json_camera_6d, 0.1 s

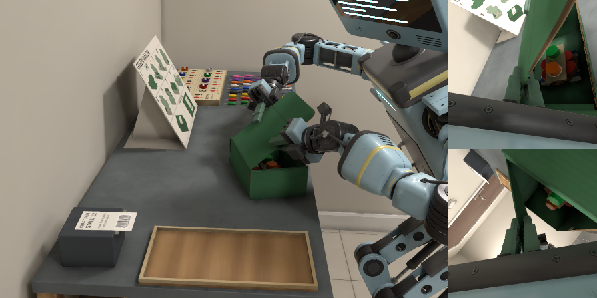R 97 -76 1552, -27 69 -67, 61 66 44, 7. L 131 -13 1405, -60 6 80, 62 67 41, 7. Base. Camera 665, 2 -92 -39
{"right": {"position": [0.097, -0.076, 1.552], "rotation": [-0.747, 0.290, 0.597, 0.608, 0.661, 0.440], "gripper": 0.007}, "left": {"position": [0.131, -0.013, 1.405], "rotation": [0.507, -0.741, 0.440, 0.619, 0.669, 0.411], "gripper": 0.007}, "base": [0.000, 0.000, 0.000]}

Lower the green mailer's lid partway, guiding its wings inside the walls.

{"right": {"position": [0.096, -0.075, 1.552], "rotation": [-0.742, 0.297, 0.600, 0.614, 0.660, 0.433], "gripper": 0.000}, "left": {"position": [0.131, -0.012, 1.406], "rotation": [0.504, -0.749, 0.429, 0.627, 0.659, 0.415], "gripper": 0.000}, "base": [0.000, 0.000, 0.000]}
